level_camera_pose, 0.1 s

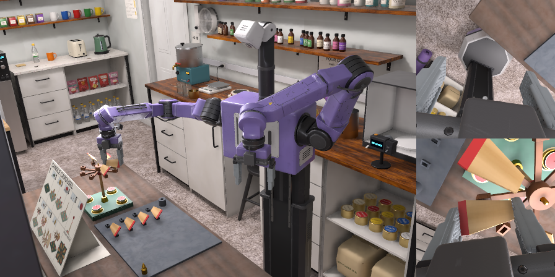R -461 765 1671, 1 100 -2, -98 1 18, 63. L 102 630 1164, 0 100 0, -91 0 41, 94. Base. Camera 987, -2 38 93, 100 7 0
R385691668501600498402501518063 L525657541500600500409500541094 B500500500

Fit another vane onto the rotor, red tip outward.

R384693668501600499402501518052
